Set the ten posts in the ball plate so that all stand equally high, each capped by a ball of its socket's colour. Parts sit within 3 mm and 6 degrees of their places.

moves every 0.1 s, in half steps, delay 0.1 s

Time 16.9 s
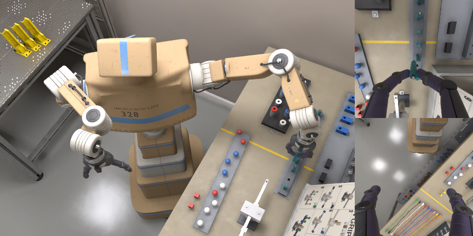C560 R416776357500600500599500512126t500426646i500574647e389720412 L591834394500600499589499454008t500512645i500487646e570749444

L518508610e506500585
L518508612
L518506610
L518508612
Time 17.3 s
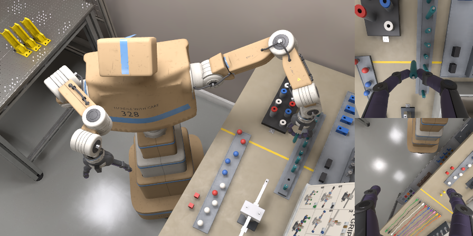C560 R415776357500600500599500512126t500426646i500574647e389720411 L595836417500600499589500454008t500512645i500487646e572749465

L519508611
L518508610
L518506610
L518506610
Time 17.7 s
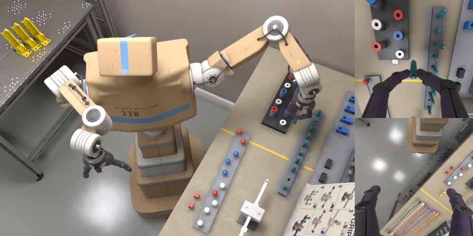C560 R415776357500600500599500512126t500426646i500574647e389720411 L600839440500600499589500454008t500512645i500487646e568748481

L518508610
L517514602e482504539
L514522585e492514529
L511530564
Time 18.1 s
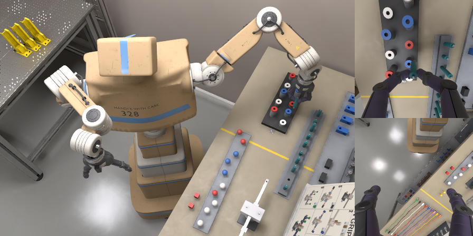C560 R415776357500600500599500512126t500426646i500574647e389720411 L604841463500600499589500454008t500512645i500487646e562747492

L506526536
L501520516
L498510504
L496504501
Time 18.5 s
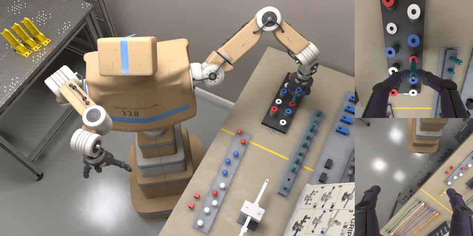C560 R416776357500600500599500512126t500426646i500574647e389720411 L606848472500600500589500454008t500512645i500487646e562750495

hold
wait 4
L499496501
hold
hold
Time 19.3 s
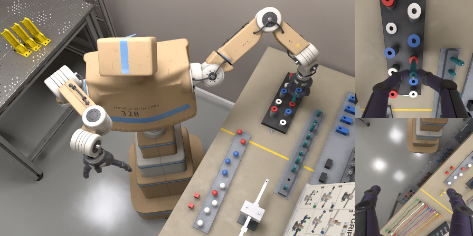C560 R415776357500600500599500512126t500426646i500574647e389720411 L606848472500600500589500454008t500512645i500487646e562750495

hold
L499500501
L497502500
L497506500
L497506500
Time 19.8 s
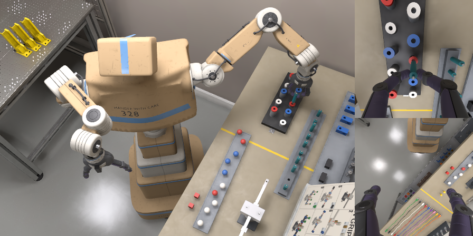C560 R415776357500600500599500512126t500426646i500574647e389720411 L606849471500600500589500454008t500512645i500487646e563751494

L499506501
L497506503
L497496503
hold
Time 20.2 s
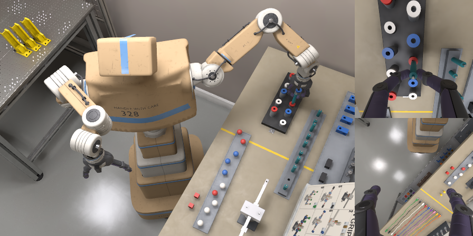C560 R415776357500600500599500512126t500426646i500574647e389720411 L606851471500600500589500454008t500512645i500487646e563752494

hold
hold
L497496500
hold
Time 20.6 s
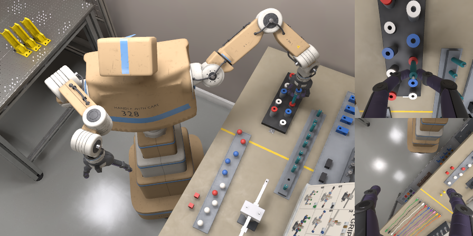C560 R416776357500600500599500512126t500426646i500574647e389720411 L606851471500600500589500454008t500512645i500487646e563751494

hold
L497496503
L497492503
hold
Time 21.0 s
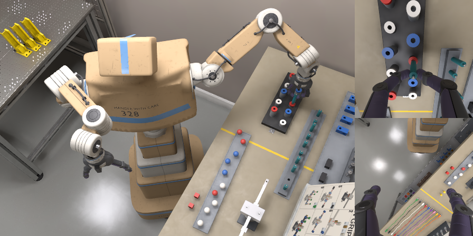C560 R416776357500600500599500512126t500426646i500574647e389720411 L606850471500600500589500454008t500512645i500487646e563751494

hold
L497498500
L499504501
L497508503
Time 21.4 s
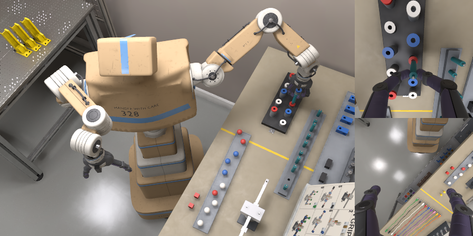C560 R415776357500600500599500512126t500426646i500574647e389720411 L606850471500600500589500454008t500512645i500487646e563751494

L497508503
L499496501
hold
hold
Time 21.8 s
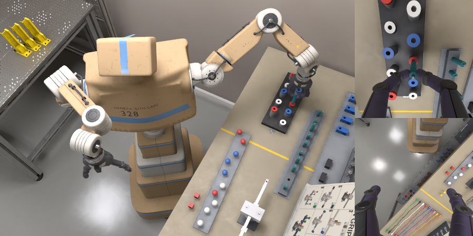C560 R415776357500600500599500512126t500426646i500574647e389720411 L606850471500600500589500454008t500512645i500487646e563751494

hold
hold
hold
L496496501
L496494501
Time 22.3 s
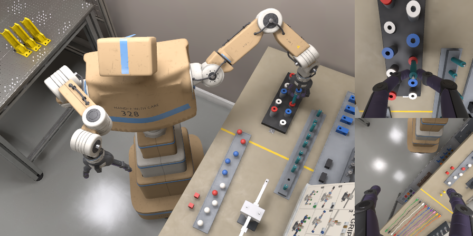C560 R415776357500600500599500512126t500426646i500574647e389720411 L606850471500600500589500454008t500512645i500487646e563751494

hold
L497494503
L497498503
L497502503
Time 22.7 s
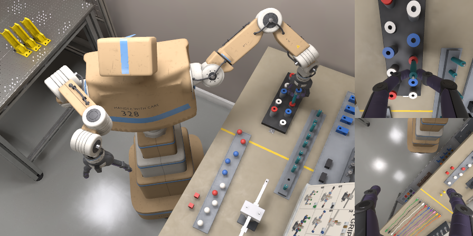C560 R415776357500600500599500512126t500426646i500574647e389720411 L606850471500600500589500454008t500512645i500487646e563751494

L499506501
L499508501
L497508500
L497508500
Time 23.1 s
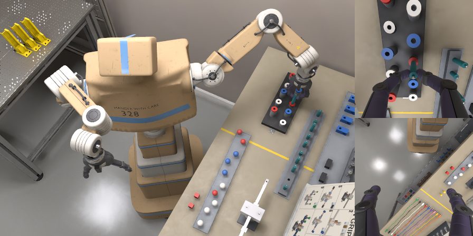C560 R416776357500600500599500512126t500426646i500574647e389720411 L606852471500600500589500454008t500512645i500487646e564752494

L497508503
L497506503
L499504501
hold
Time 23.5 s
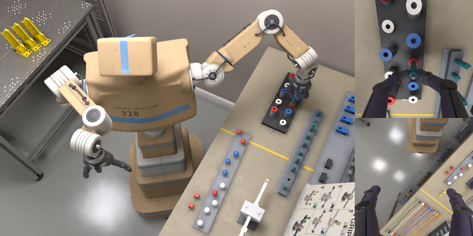C560 R415776357500600500599500512126t500426646i500574647e389720411 L605854471500600500589500454008t500512645i500487646e564753494

L499496501
hold
hold
hold
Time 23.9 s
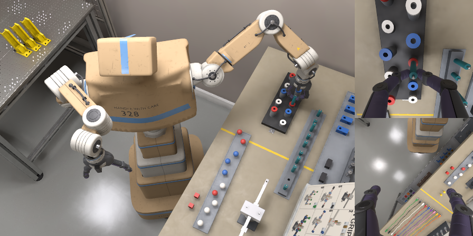C560 R416776357500600500599500512126t500426646i500574647e389720411 L606854471500600500589500454008t500512645i500487646e564753494

L496498501
hold
Lt500485493i500523489
Lt500495498i500508497
Lt500501500i500499500
Lt500503500i500497500
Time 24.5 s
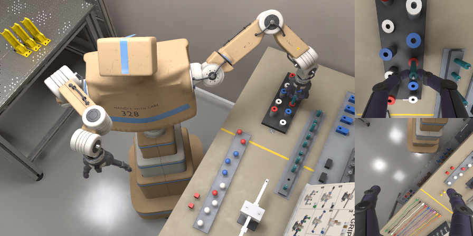C560 R415776357500600500599500512126t500426646i500574647e389720411 L605854471500600500589500454010t500513645i500486646e564753494

L499494501t500505500i500495500
L499484501t500507500i500494500
L499468501i500496500
L500450494
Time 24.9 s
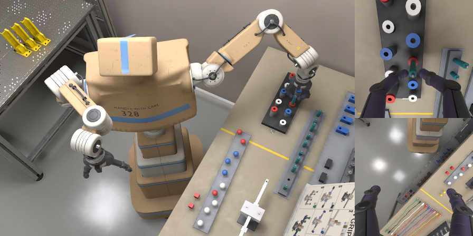C560 R416776357500600500599500512126t500426646i500574647e389720411 L606851471500600500589500454023t500520645i500480646e563751494

L505436482
L515448461
L527470441i500500501
L536494425t500500501
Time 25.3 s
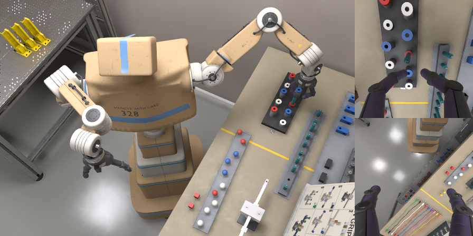C560 R415776357500600500599500512126t500426646i500574647e389720411 L608841465500600500589500454024t500521645i500480646e563747491

L539510416
L538516412
L535518418
L529520432
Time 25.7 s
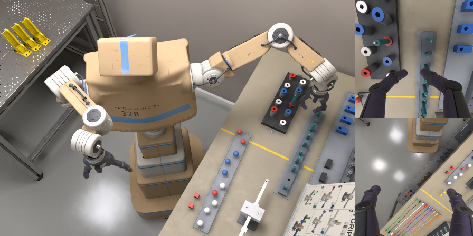C560 R416776357500600500599500512126t500426646i500574647e389720411 L617844447499600500589501454024t500521646i500480647e571752476

L524520447
L514516468
L505512485
L502504496
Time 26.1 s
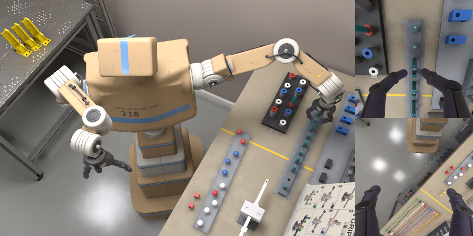C560 R416776357500600500599500512126t500426646i500574647e389720411 L622849437499600500589501454024t500521646i500480647e576759463

L499502501
hold
hold
hold
hold
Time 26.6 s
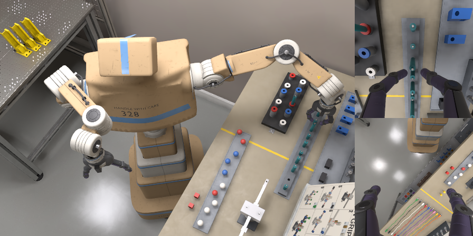C560 R415776357500600500599500512126t500426646i500574647e389720411 L622849436500600500589500454024t500521646i500480647e576760463

hold
L494496505
hold
hold
hold
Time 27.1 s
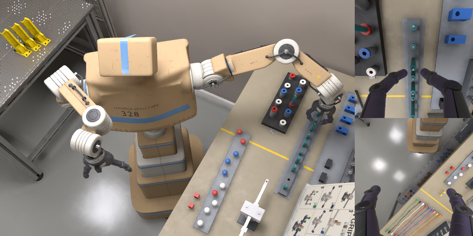C560 R415776357500600500599500512126t500426646i500574647e389720411 L622849437500600500589500454024t500521646i500480647e576760464

L496514501
L496530501
L497532503
L497526503t500494500i500506500
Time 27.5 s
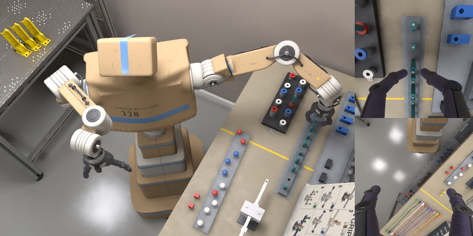C560 R415776357500600500599500512126t500426646i500574647e389720411 L622854437500600500589500454024t500521646i500480647e577762464

L496516501
Lt500494500i500506500
L496500504t500494500i500506500
Lt500494500i500506500
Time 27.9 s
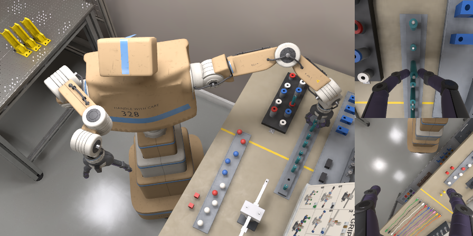C560 R415776357500600500599500512126t500426646i500574647e389720411 L622857436500600500589500454013t500515647i500485647e578765463

Lt500495498i500507497
L497494503t500489494i500520490
L497484503t500481490i500530483
L496466504t500479489i500531482
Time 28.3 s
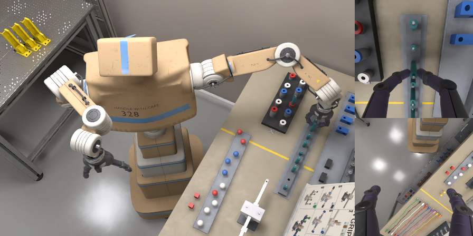C560 R416776357500600500599500512126t500426646i500574647e389720411 L622857437500600500589500454009t500513646i500487647e578765463

L493438510t500479489i500531483
L491414520
L483416543
L477430569
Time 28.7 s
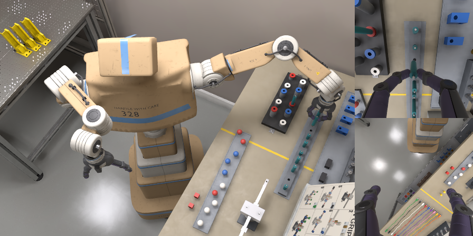C560 R415776357500600500599500512126t500426646i500574647e389720411 L621844439500600500589499454008t500512646i500487646e575757466

L473452591
L470472602
L467480608
L466482604e464486564
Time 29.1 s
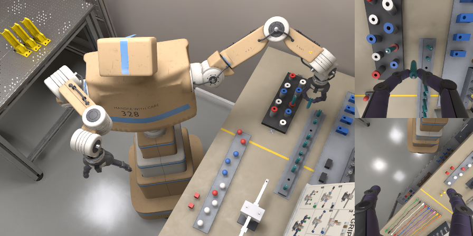C560 R415776357500600500599500512126t500426646i500574647e389720411 L616835458500600499589499454008t500512646i500487646e568748480

L467482605
L468484604
L467486605
L470494600
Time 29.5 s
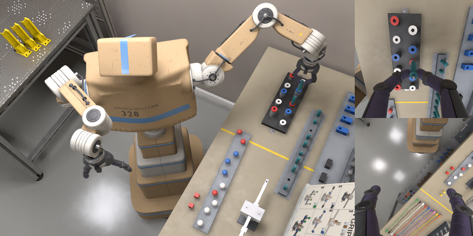C560 R415776357500600500599500512126t500426646i500574647e389721411 L609832481500600499589500454008t500512646i500487646e559745494

L475520584
L480546566
L486562541
L492562521
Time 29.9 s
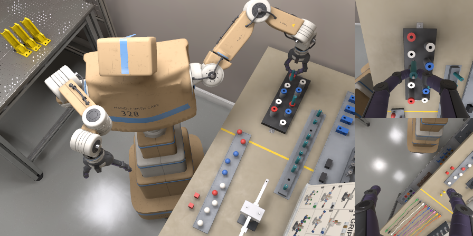C560 R415776357500600500599500512126t500426646i500574647e389721411 L604839497500600499589500454008t500512646i500487646e553746503

L495544510
L497522503
L496510501
L499504501
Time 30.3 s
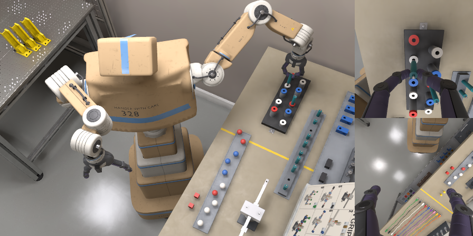C560 R415776357500600500599500512126t500426646i500574647e389721411 L604848498500600500589500454008t500512646i500487646e554751505

hold
hold
hold
L496496501
hold
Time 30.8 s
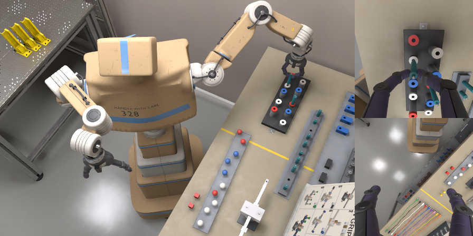C560 R416776357500600500599500512126t500426646i500574647e389721411 L604849498500600500589500454008t500512646i500487646e555752505

L497500503
L497504503
L496506501
L496508501
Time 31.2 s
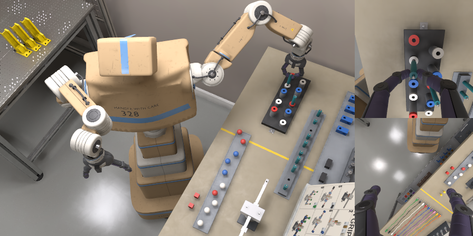C560 R415776357500600500599500512126t500426646i500574647e389721411 L604849499500600500589500454008t500512646i500487646e555752506

L499508501
L499506501
L497506500
L497506500
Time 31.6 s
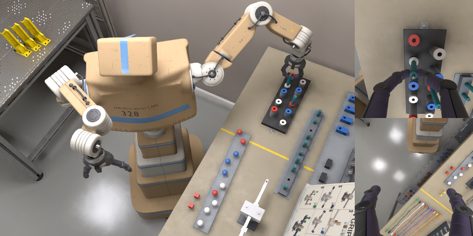C560 R415776357500600500599500512126t500426646i500574647e389721411 L604852499500600500589500454008t500512646i500487646e555753506

L497506503
L497506503
hold
hold
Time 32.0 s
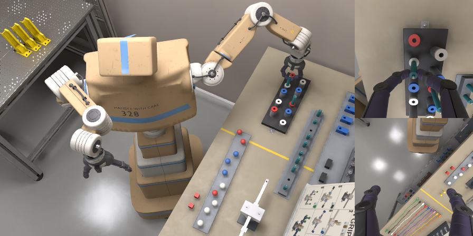C560 R415776357500600500599500512126t500426646i500574647e389721411 L604854499500600500589500454008t500512646i500487646e556755506

hold
hold
hold
L499498501
L500498500
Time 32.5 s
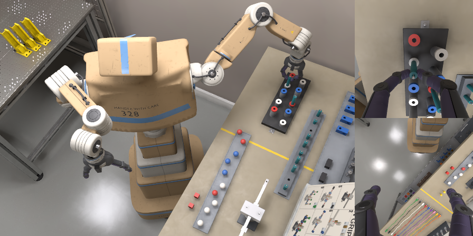C560 R415776357500600500599500512126t500426646i500574647e389721411 L604854498500600500589500454008t500512646i500487646e556755506

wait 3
Lt500489496i500517493
L497498503t500501500i500501500
Lt500502500i500498500
L499494501t500504500i500496500
L499480501t500506500i500493500
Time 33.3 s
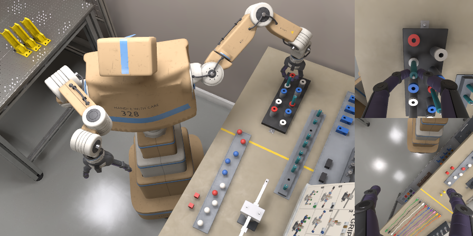C560 R415776357500600500599500512126t500426646i500574647e389721411 L604854498500600500589500454012t500514646i500486647e556755506

L497464497t500507500
L494452479t500504500e493480496
L491448456i500499500
L490462428
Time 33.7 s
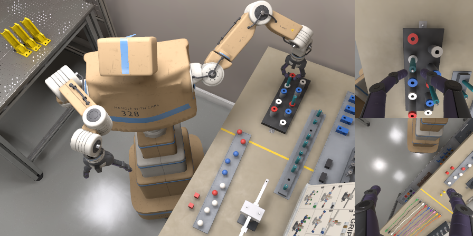C560 R415776357500600500599500512126t500426646i500574647e389720411 L604848496500600500589500454025t500521646i500480647e554751505

L488482402
L487496389
L487500389
L487502389
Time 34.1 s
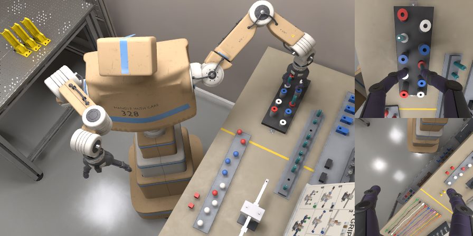C560 R415776357500600500599500512126t500426646i500574647e389720411 L602843477500600500589500454025t500521646i500479647e557749500

L485502388
L485502388
L487502389e546530441
L488502391e542526431
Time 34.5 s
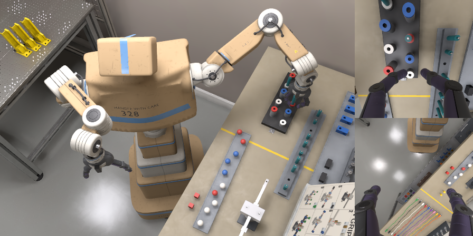C560 R415776357500600500599500512126t500426646i500574647e389720411 L600844453500600500589500454025t500521646i500479647e566752490

L487502389e534510416
L487502389e528508408
L485502391e523510407
L485502393e516514409
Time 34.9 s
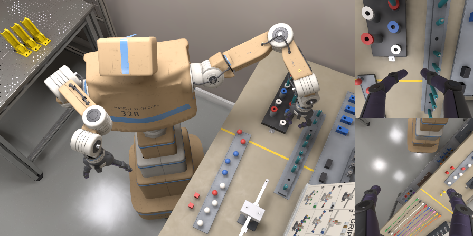C560 R416776357500600500599500512126t500426646i500574647e389720411 L597845429500600501589501454025t500521646i500479647e573755473

L486500395e507510403
L488502393
L488502393
L486510403
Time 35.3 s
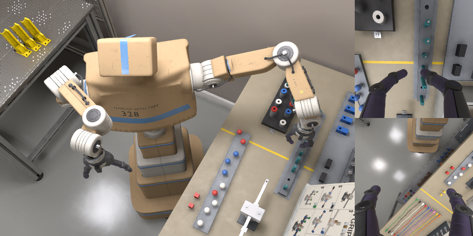C560 R416776357500600500599500512126t500426646i500574647e389720411 L595846406500600501589501454025t500521646i500479647e575756452

L487516422
L492518453
L495514477
L497508494
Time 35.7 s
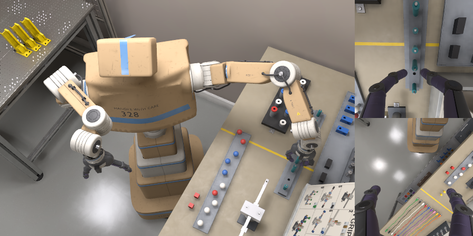C560 R415776357500600500599500512126t500426646i500574647e389720412 L593850389500600501589501454025t500521646i500479647e571756435

L499502501
hold
hold
L499514501
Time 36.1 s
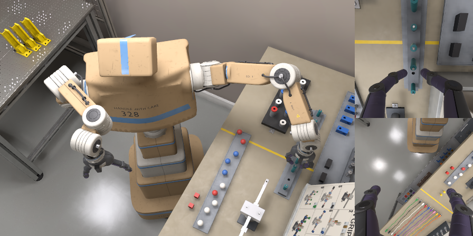C560 R415776357500600500599500512126t500426646i500574647e389720412 L593852388500600500589500454025t500521646i500479647e571757434

L499530501
L498534504
L497526503t500495500i500506500
L497516503
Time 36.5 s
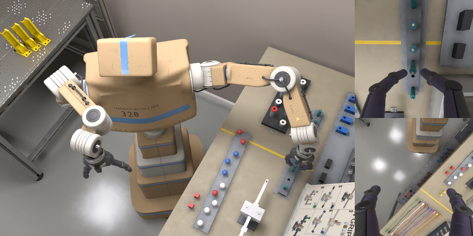C560 R416776357500600500599500512126t500426646i500574647e389720412 L594857388500600500589500454025t500521646i500479647e571760433

L497506503t500495500i500506500
Lt500495500i500506500
Lt500495500i500506500
Lt500499500i500502499
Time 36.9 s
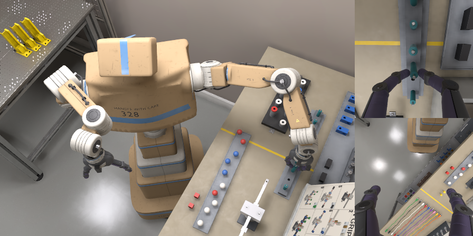C560 R415776357500600500599500512126t500426646i500574647e389720412 L593860388500600500589500454013t500515646i500485647e572761433

L497494503t500493497i500513494
L497480503t500485492i500525487
L497462503t500479489i500531482
L497432508i500530483
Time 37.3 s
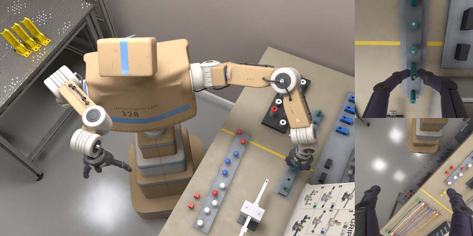C560 R416776357500600500599500512126t500426646i500574647e389720412 L594859388500600500589500454009t500514646i500488646e572761433

L496412523t500480490i500531483
L497420549
L495442576
L495472600
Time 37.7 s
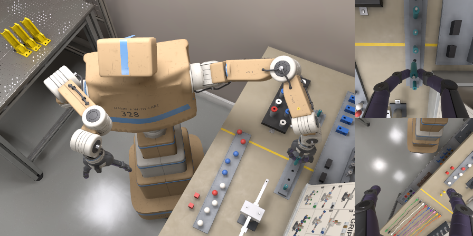C560 R415776357500600500599500512126t500426646i500574647e389720412 L593844393500600499589499454008t500513645i500488646e571753441

L494496613e510498595
L492510617e497488593
L489510617e487484589
L489510617
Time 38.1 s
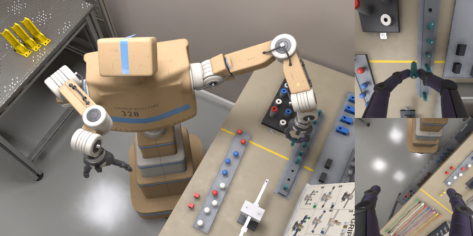C560 R416776357500600500599500512126t500426646i500574647e389720411 L592842418500600499589499454008t500513645i500488646e572751468

L491512616
L491514604
L492516582
L494514555
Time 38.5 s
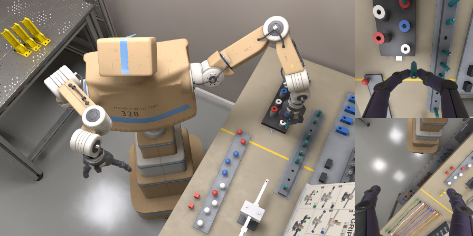C560 R415776357500600500599500512126t500426646i500574647e389720411 L591845438500600499589499454008t500513645i500488646e568748481

L498510530
L498506513
L498502504
L497500503
